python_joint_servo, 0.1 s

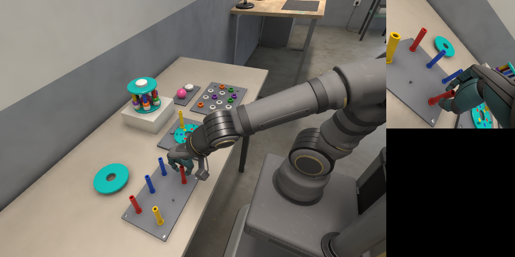R joints 9 -20 41 130 -13 36 44, 369 179 69, 0 0 -100, 100 -1 0, 8, tips 13 24 104, 13 54 105, 6 36 61. Torso joints 435. Base. Camera 163 454 545, 36 -63 -68, -90 -44 -7
arm.servo_j([0.149, -0.356, 0.723, 2.263, -0.219, 0.621, 0.761])
arm.gripper.move(0.008)
arm.move_thumb(0.013, 0.024, 0.104)
arm.move_index(0.013, 0.054, 0.105)
arm.move_middle(0.006, 0.036, 0.061)
torso.move(0.435)
base.move(0.000, 0.000, 0.000)

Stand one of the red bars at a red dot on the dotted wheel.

arm.servo_j([0.154, -0.353, 0.729, 2.271, -0.224, 0.610, 0.768])
arm.gripper.move(0.005)
arm.move_thumb(0.013, 0.025, 0.104)
arm.move_index(0.013, 0.052, 0.105)
arm.move_middle(0.005, 0.037, 0.062)
